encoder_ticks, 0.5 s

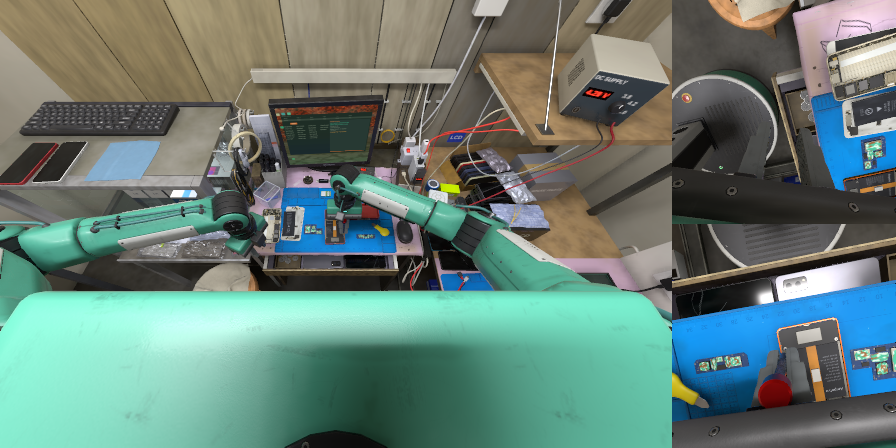R joints 47 16 -71 83 -118 96 61, 499 -27 63, -28 0 -96, 0 100 0, 6. L joints 51 57 -82 127 58 -83 -44, 394 237 136, 0 1 -100, 91 -42 0, 27. Torso joints 742. Base. Head 0 60. Camera 121 2 766, 50 0 -87, 0 -100 0
2580,2229,1235,2987,711,3138,2740,6,2625,2693,1112,3488,2703,1105,1547,27,742,0,0,2048,2047,2732

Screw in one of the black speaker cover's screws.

2430,2277,1398,3105,590,3055,3437,0,2626,2694,1113,3488,2705,1104,1546,27,741,0,0,2048,2047,2732
